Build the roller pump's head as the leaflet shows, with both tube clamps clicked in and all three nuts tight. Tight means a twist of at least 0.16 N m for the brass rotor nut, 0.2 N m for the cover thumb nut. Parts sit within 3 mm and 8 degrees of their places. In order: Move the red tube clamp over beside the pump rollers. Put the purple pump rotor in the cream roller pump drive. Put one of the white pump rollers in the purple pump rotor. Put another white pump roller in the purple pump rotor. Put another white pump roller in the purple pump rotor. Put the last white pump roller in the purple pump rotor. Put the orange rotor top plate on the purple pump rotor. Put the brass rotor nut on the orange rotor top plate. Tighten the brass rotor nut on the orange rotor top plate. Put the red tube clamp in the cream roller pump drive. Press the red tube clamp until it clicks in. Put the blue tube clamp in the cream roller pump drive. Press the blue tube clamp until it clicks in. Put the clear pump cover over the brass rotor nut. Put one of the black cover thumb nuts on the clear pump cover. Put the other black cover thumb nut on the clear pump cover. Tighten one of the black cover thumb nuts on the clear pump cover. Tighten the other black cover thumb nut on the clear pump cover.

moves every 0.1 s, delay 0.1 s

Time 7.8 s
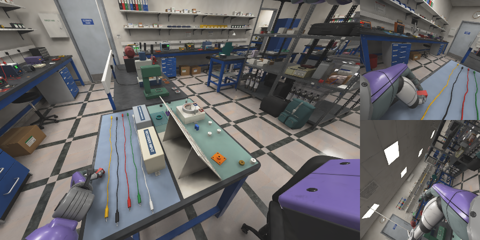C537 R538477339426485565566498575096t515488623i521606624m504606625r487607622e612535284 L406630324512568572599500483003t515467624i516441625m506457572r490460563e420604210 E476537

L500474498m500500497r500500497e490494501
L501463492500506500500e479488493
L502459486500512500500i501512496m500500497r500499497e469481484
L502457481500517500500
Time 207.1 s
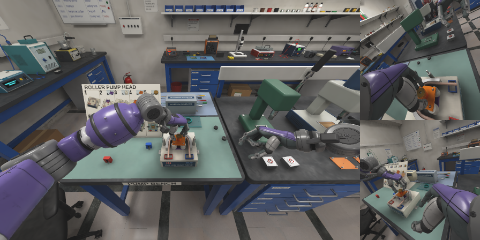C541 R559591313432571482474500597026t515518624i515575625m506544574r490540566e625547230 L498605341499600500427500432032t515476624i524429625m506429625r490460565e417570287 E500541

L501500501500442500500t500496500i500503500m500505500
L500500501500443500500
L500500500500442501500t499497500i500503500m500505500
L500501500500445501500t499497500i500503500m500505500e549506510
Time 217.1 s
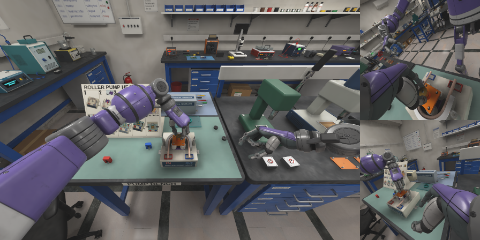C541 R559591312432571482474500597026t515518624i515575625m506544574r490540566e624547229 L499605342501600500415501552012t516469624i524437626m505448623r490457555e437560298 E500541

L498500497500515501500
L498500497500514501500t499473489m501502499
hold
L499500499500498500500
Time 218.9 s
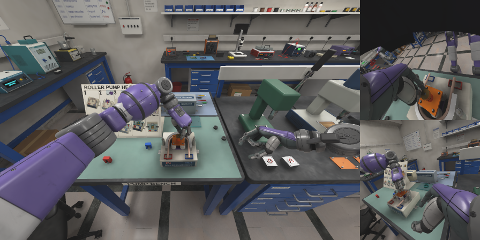C541 R559591313431571482474500597026t515518624i515575625m506544574r490540566e624547230 L501605341503600500423502564000t510450618i524444626m503445626r490457555e442559300 E500541

Lt506520505i500492499m501490499r500501505
Lt505528505i499484499m501483500r500503508
Lt506532506i499485499r500502507
Lt508531505
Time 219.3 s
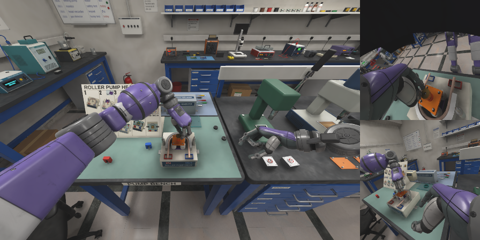C541 R559591313432571482474500597026t515518624i515575625m506544574r490540566e624547230 L500604342503600500423502564014t510462620i524434625m506433625r490459562e442558300 E500541

Lt506520502i499497500m500497500
Lt500502501r500500501
Lt498493500m500501499
Li500501500
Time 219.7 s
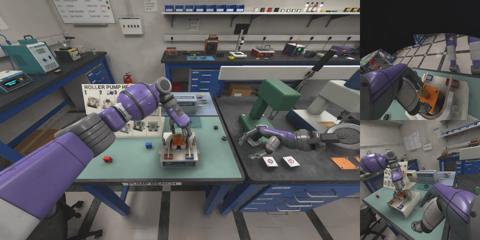C541 R559591313432571482474500597026t515518624i515575625m506544574r490540566e624547229 L499605342502600500423501563045t518487624i523428625m506428626r490460566e442558300 E500541

Lt499494500
hold
hold
L500490500
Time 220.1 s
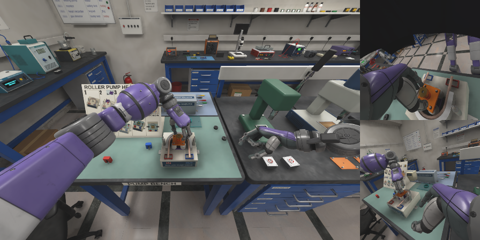C541 R559591313432571482474500597026t515518624i515575625m506544574r490540566e624547229 L499605342502600500423501563035t516478624i523429625m506429625r490460566e442558300 E500541

L500480499
L500475499
L500479499
L500487500
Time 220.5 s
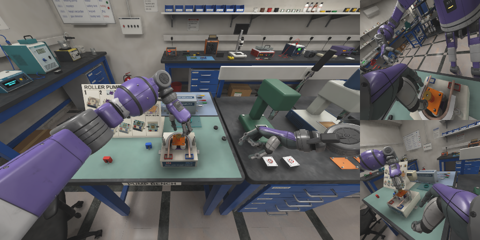C541 R559591313432571482474500597026t515518624i515575625m506544574r490540566e624547230 L499597342502600500423501563034t516478624i523429625m506429625r490460566e441556301 E500541

hold
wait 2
Lt499501500i500498500
Lt499508501i499490502m499508496
Lt499520502i496478502m499522479
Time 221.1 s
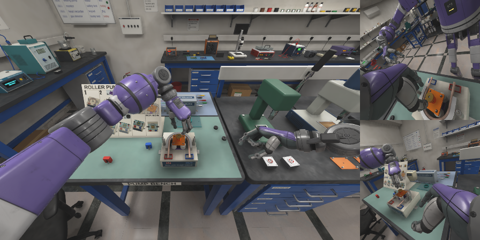C541 R559591313432571482474500597026t515518624i515575625m506544574r490540566e624547229 L499595342502600500423501563034t515478624i523428625m506429625r490460566e441555301 E500541

Lt500529500i495471499m500527459
Lt501527497i494476496m500519459
Lm501505472
Lt500507498i497495498m501501490
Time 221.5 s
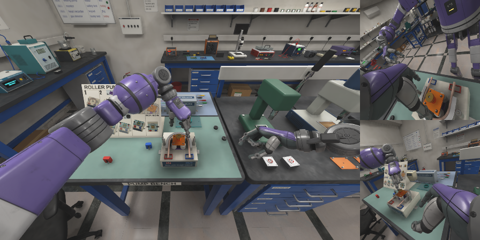C541 R559591313432571482474500597026t515518624i515575625m506544574r490540566e624547229 L499595342502600500423501563063t515505625i518399626m505456587r490460566e441555301 E500541

Lm500500495
hold
hold
hold
hold
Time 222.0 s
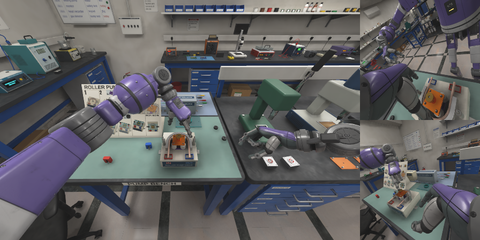C541 R559591313432571482474500597026t515518624i515575625m506544574r490540566e624547229 L499595342502600500423501563072t515512623i516394623m506457574r490460566e441555301 E500541

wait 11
L494502499498497500500t500498501i499506502
L487503499497492499500t500493502i499514502
L480505498495488497500t500488501i500517501
L475506497493485497500t500487501
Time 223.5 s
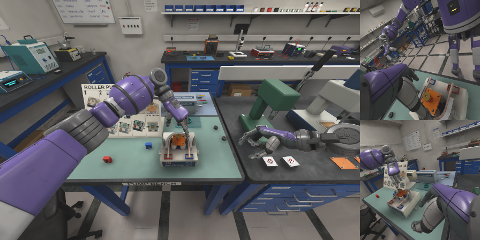C541 R559591313432571482474500597026t515518624i515575625m506544574r490540566e624547229 L496596341503600497418504557063t515509624i515404626m506457574r490460566e438556300 E500541

L473507497492483496500t500490500i500510500
L473507497492482496500i500511500
L473507497492483497500t500497498i500513500e469509484
L472507497492483497500t500492499i500512500
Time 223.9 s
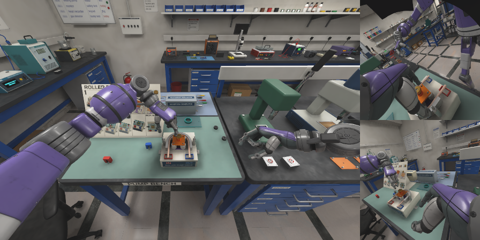C541 R559591313432571482474500597026t515518624i515575625m506544574r490540566e624547229 L485599340510599488407514535043t515496625i515419625m506457574r490460566e426562295 E500541

L472507497493483496500t500489500i500505500
L473507496493483496500t500488500i500505500
L473507496492483496500t500489500i500504500
L472508496492482497500t500490500
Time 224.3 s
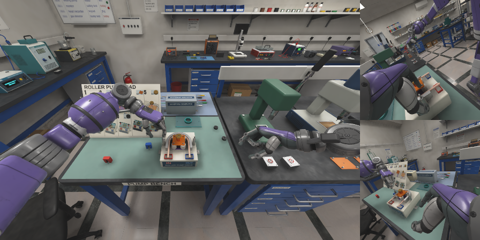C541 R559591312432571482474500597026t515518624i515575625m506544574r490540566e624547229 L474602338519596481403521509028t515485624i515428625m506457574r490460566e414565288 E500541

L473507497492483497500t500498499i500505499
L473507497492483496500t501489498i501514497m500500498r500500498
L473507496493483496500t500498500i499500500m500499500r501500500
L472508496493483497500t501492499i501506499m500500499r500500499e478501477
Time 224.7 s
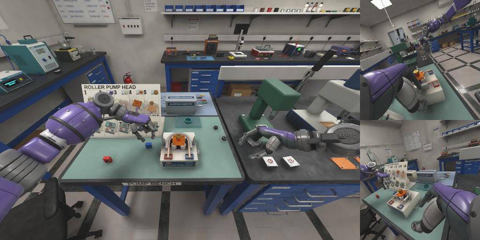C541 R559591312432571482474500597026t515518624i515575625m506544574r490540566e624547229 L463604336529592476405525482013t515475623i516437624m506457573r490460565e405568279 E500541

L473507496492483497500t499502501i499493501m500500501r500500501e480499478
L473508496492483496500t500502501m500500501e481499477
L472508496492483496500i499494501
L472507496493483496500
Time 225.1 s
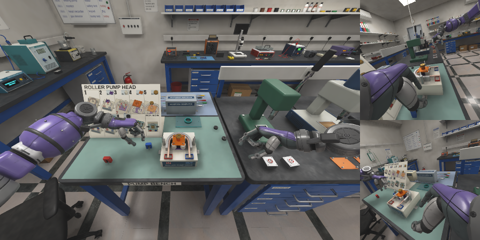C541 R559591313432571482474500597026t515518624i515575625m506544574r490540566e624547229 L452608335540588474414526456016t515475624i515432625m506457574r490460566e396569269 E500541

L472508496493482497500
L473508495492483497500
L473507495492483496500
L473507496493483496500
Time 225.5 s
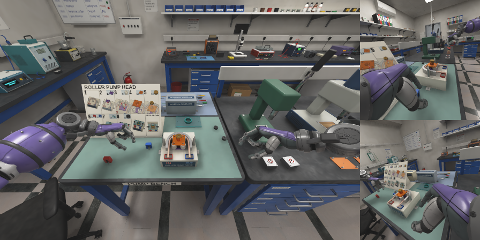C541 R559591313432571482474500597026t515518624i515575625m506544574r490540566e624547230 L441610333550583476429524434018t515476625i515431625m506456574r490460566e389568260 E500541

L472508495493482497500
L473508495492483497500
L473508495492483496500
L472508495492482496500
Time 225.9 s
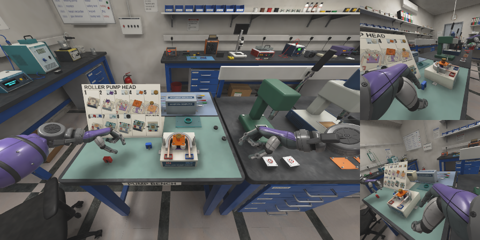C541 R559591313432571482474500597026t515518624i515575625m506544574r490540566e624547230 L430613331560578481449519416018t515476625i515431625m506456574r490460566e384566251 E500541

L473507495493483497500
L474507495493483497500e491488485
L474507495492483497500e492487486
L474508495492483497500e493488487
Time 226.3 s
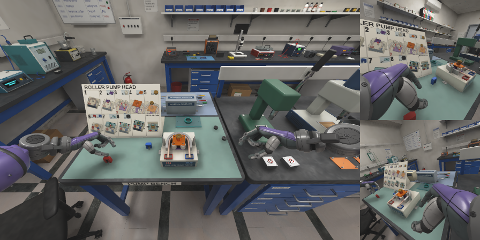C541 R559591313432571482474500597026t515518624i515575625m506544574r490540566e624547230 L419616330568573489473511404018t515476625i515431625m506456574r490460566e380562244 E500541

L475508495493484497500e494490488
L477508495494486497500
L483510497495489498500
L491512498497494499500
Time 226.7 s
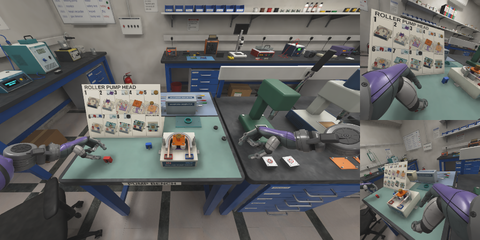C541 R559592313432571482474500597026t515518624i515575625m506544574r490540566e624547230 L409619328572569498495502400018t515476625i515431625m506456574r490460566e378558239 E500541

L497509499
L499504500
hold
hold
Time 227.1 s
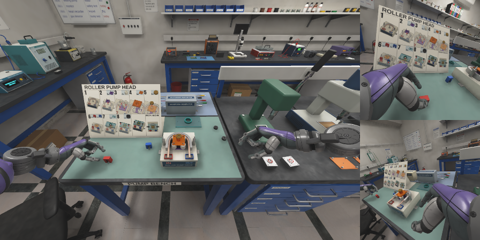C541 R559592313432571482474500597026t515518624i515575625m506544574r490540566e624547230 L407622328573569499499500400018t515476625i515431625m506456574r490460566e378559238 E500541

L507508500
L512515500500500499500t500496500i500502500
L511518500t500494500i500504500
L506515500t500494500i500504500
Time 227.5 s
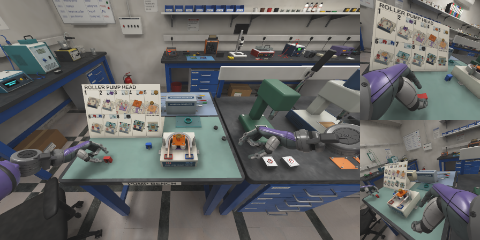C541 R559592313432571482474500597026t515518624i515575625m506544574r490540566e624547230 L411627328573568499499500400014t515473625i515432625m506457574r490460566e380563239 E500541

L502509500t500494500i500505500
Lt500495500i500505500
Lt500495500i500505500
Lt499495500i500505500
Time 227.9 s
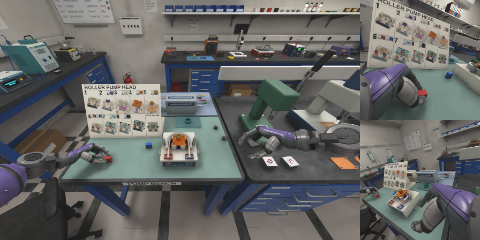C541 R559592313432571482474500597026t515518624i515575625m506544574r490540566e624547230 L411630328573568499499500400005t515467625i515437626m506457574r490460566e380565239 E500541

L500500500t500497500i500503500
Lt500496498i500504498m500500499
Lt501491497i501508497m500500497r500500498
Lt501488496i502511496r500500497
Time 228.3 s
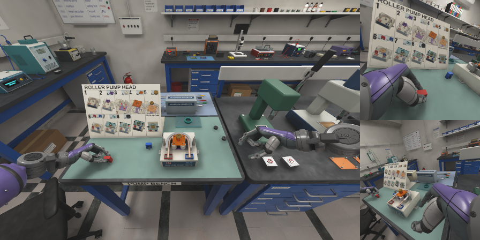C541 R559592313432571482474500597026t515518624i515575625m506544574r490540566e624547230 L411630328573568499499500400004t515466624i515439625m506456573r490460566e380565239 E500541

Lm500500497
Lm500500497r500500497
Lm500500497r500500497
L500498500m500500497
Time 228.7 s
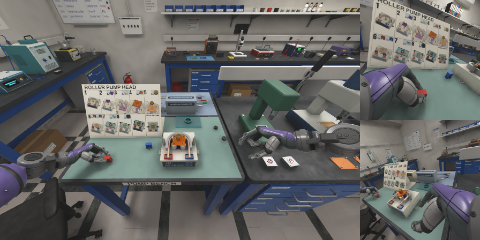C541 R559592313432571482474500597026t515518624i515575625m506544574r490540566e624547230 L411630328573568499499500400003t515465624i516439625m506456570r490460562e380565239 E500541

L501488500m500500497r500500497
L503476500
L512467500t502489497m500500497r500499497
L524463499498500500500
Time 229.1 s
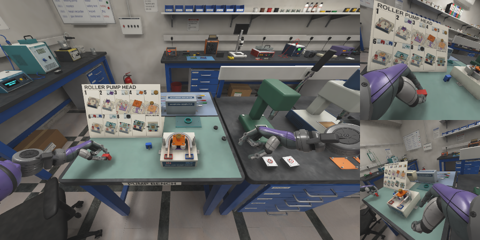C541 R559592313432571482474500597026t515518624i515575625m506544574r490540566e624547230 L412623328573568499499500400003t515465624i516439625m506456567r490460559e379561238 E500541

L538470499497500500500m500500497r500499498
L548481499496500500500
L552489499496500500500
L553491499496500500500t501489496m500499499r500499499
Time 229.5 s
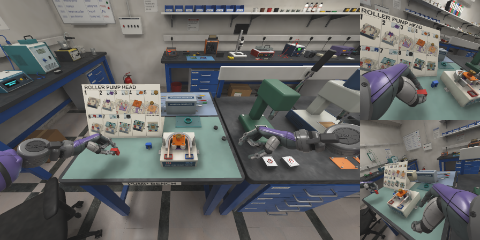C541 R559592313432571482474500597026t515518624i515575625m506544574r490540566e624547230 L428612327573568496499495400003t515465624i516439625m506456564r490458557e376552238 E500541

L554491499495499499500
L553491499495499499500
L553492499496500500500
L553492499496500500500e510515522
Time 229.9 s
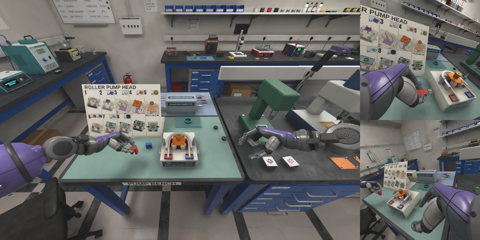C541 R559592313432571482474500597026t515518624i515575625m506544574r490540566e624547230 L454608326573568491499488401003t515465624i516439625m506455563r490458556e378555245 E500541

L553492499495499500500
L553492499495499500500
L549492499496499500500
L545494499497499500500
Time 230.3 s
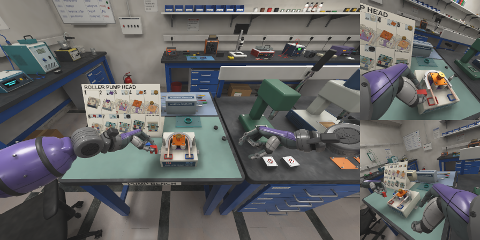C541 R559591313432571482474500597026t515518624i515575625m506544574r490540566e624547230 L473605325573567488499483402003t515465624i516439625m506455563r490458556e383562253 E500541

L534500500498499500500
L521507500498500500500
L508507500
hold
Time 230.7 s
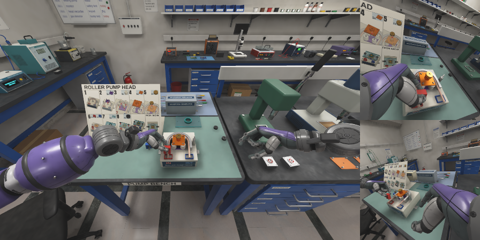C541 R559591313432571482474500597026t515518624i515575625m506544574r490540566e624547229 L486606325573567486500479402003t515465624i516439625m506455563r490458556e391570260 E500541

hold
hold
L500501499501499500500
L500501498502498500500
L500502498
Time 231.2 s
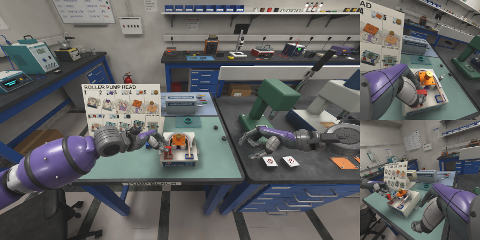C541 R559591313432571482474500597026t515518624i515575625m506544574r490540566e624547229 L486606325573567487501480402003t515465624i516439625m506455563r490458556e391571260 E500541

L500504499
L500505500
L500505500
L500505500
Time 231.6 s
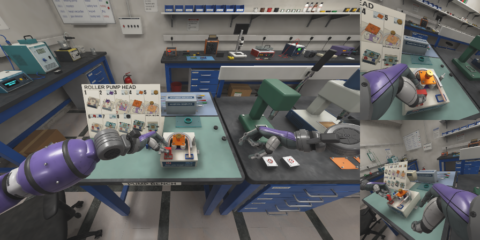C541 R559591313432571482474500597026t515518624i515575625m506544574r490540566e624547230 L486608325573567488502481402003t515465624i516439625m506455563r490458556e391572259 E500541

L500506500
L500506500
L500505500
L500505500
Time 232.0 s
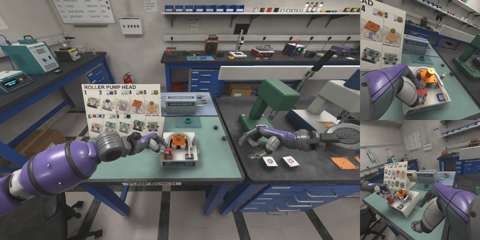C541 R559591313432571482474500597026t515518624i515575625m506544574r490540566e624547230 L486610325573567488502481402003t515465624i516439625m506455563r490458556e392573259 E500541

L500504500
L500504500
hold
L500502500
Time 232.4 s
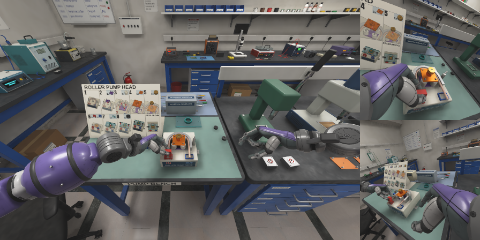C541 R559591313432571482474500597026t515518624i515575625m506544574r490540566e624547230 L486612325573567488502481402003t515465624i516439625m506455563r490458556e392573259 E500541

L500501501
L500500502
L500500502
L500501500503500500500
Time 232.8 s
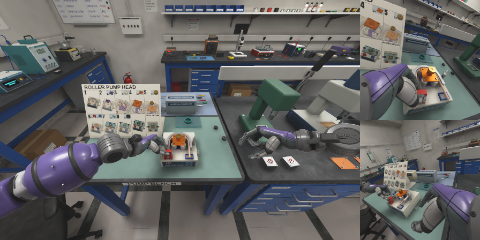C541 R559591313432571482474500597026t515518624i515575625m506544574r490540566e624547230 L486612325573567488502481402003t515465624i516439625m506455563r490458556e392573259 E500541

L500501497507500500500
L500502495511500500500e497504488
L500503495514499500500e497507485
L500503494513500500500e499509484
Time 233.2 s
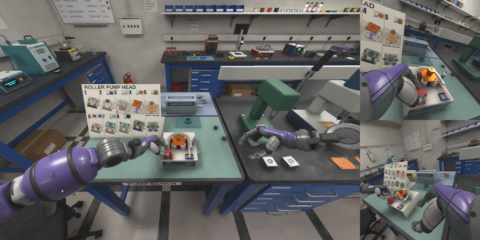C541 R559591313432571482474500597026t515518624i515575625m506544574r490540566e624547230 L486613324573568496502492400003t515465624i516439625m506455563r490458556e391575255 E500541

L500502496508500500500t502490497r500499500e500507490
L500500499
hold
hold
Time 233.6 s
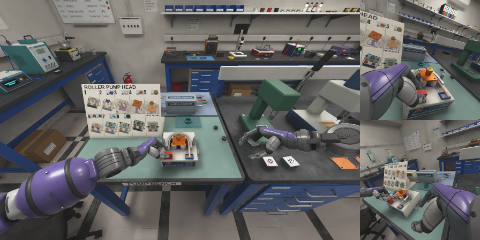C541 R559591312432571482474500597026t515518624i515575625m506544574r490540566e625547229 L486613323573568503502502400003t516465624i516439625m506455563r490457556e391577252 E500541

Lt501494498i501507498
Lt500499500i500501500
Lt500501500i500499500
Lt500501500i500498500
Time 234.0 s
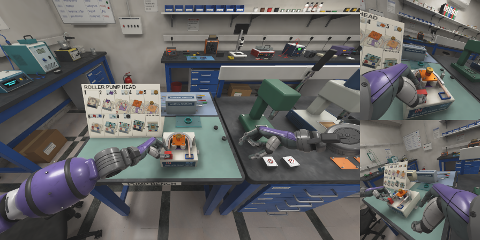C541 R559591312432571482474500597026t515518624i515575625m506544574r490540566e625547229 L486613323573568503502502400005t516466624i516438625m506455563r490457556e391577252 E500541

Lt500502500i500498500
Lt500502500i500498500
Lt500506500i500495500m500501503r500501503
Lt500506500i500496500m500502504r500502506
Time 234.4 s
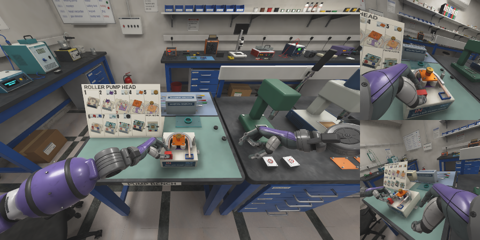C541 R559591312432571482474500597026t515518624i515575625m506544574r490540566e625547229 L486613323573568503502502400008t516468624i516436625m506455563r490457556e391577252 E500541

Li499497500m500501508r500503507
Lm500501507r500502506
L500497500m500500503r500501504
L500490500m500500502r500500503
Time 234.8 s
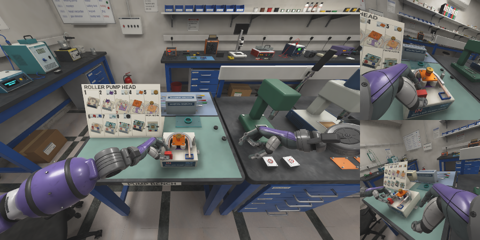C541 R559591312432571482474500597026t515518624i515575625m506544574r490540566e625547229 L486613323573568503502502400014t516474624i515432625m506457570r490460563e391577252 E500541

L500486499500500501500m500500502
L501488496499500504500t499501500
L501494494499501508500m500500502
L502497491499501511500m500499502
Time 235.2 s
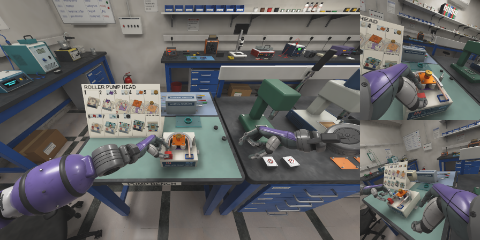C541 R559591312432571482474500597026t515518624i515575625m506544574r490540566e625547229 L486609322571571502502501400015t515474624i515432625m506457573r490460566e390575254 E500541

L502499490499501512500
L501500492499501510500
L501500494499501507500
hold
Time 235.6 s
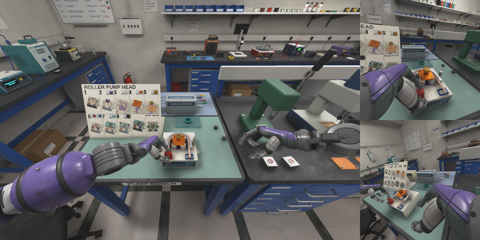C541 R559591312432571482474500597026t515518624i515575625m506544574r490540566e624547229 L486609319560580501501500400016t515475624i515432625m507456574r490460566e391575256 E500541

L501500499500500501500
hold
hold
L500501501
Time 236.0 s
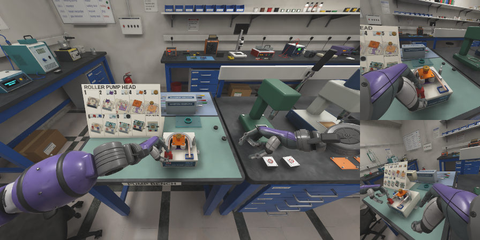C541 R559591312432571482474500597026t515518624i515575625m506544574r490540566e625547229 L486609318558582500500500400016t515475624i515432625m507456574r490460566e392575257 E500541

L500503501
L500505500
L499506500
L499507500
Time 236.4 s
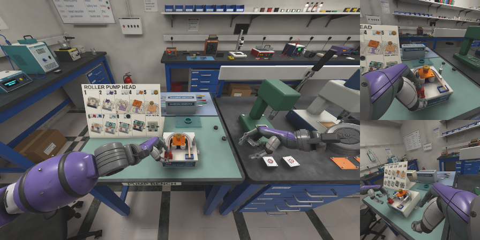C541 R559591312432571482474500597026t515518624i515575625m506544574r490540566e625547229 L486610318558582500500500400015t515475624i515432625m507456574r490460566e392575256 E500541

L500509499
L500511499499500501500
L500513499
L500515498i498497501
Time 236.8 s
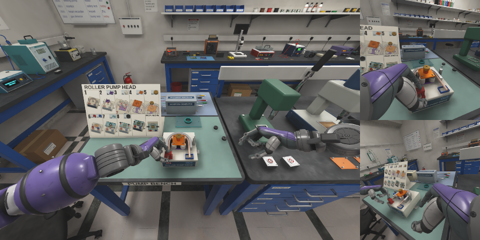C541 R559591312432571482474500597026t515518624i515575625m506544574r490540566e625547230 L486610319558581502500502400014t515475624i516434625m507456575r490460566e392576256 E500541

L499517498
L500518497i497495502
L500500501500500500500i497494502
hold
